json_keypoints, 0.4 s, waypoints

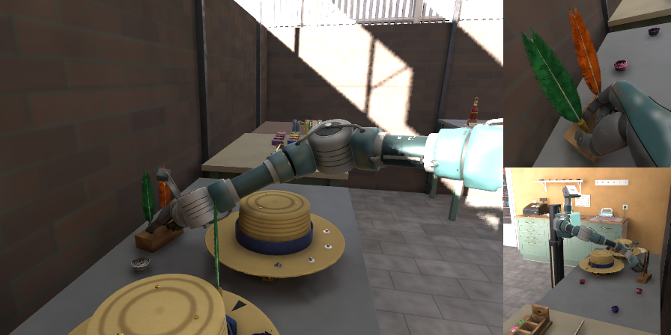R 812 -240 59, 79 12 -61, 15 -99 0, 9, tips 15 30 124, 16 63 125, 6 44 74, -10 40 65, -21 39 59. Base. Camera 332 388 433, 30 -91 -28, -95 -32 0
{"arm": {"points": [718.1, -253.5, 132.1, 810.3, -225.4, 59.1, 814.6, -253.9, 59.3], "thumb": [15.3, 29.7, 123.7], "index": [15.6, 63.3, 124.9], "middle": [6.2, 43.6, 73.7], "ring": [-9.8, 40.2, 65.3], "little": [-21.4, 38.9, 59.4]}, "base": [0.0, 0.0, 0.000]}

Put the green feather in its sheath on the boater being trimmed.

{"arm": {"points": [721.2, -252.7, 129.3, 813.8, -227.2, 56.4, 817.3, -250.5, 56.4], "thumb": [15.4, 33.3, 124.4], "index": [15.7, 58.6, 125.7], "middle": [6.2, 43.5, 74.6], "ring": [-9.9, 40.2, 66.6], "little": [-21.4, 38.9, 60.1]}}
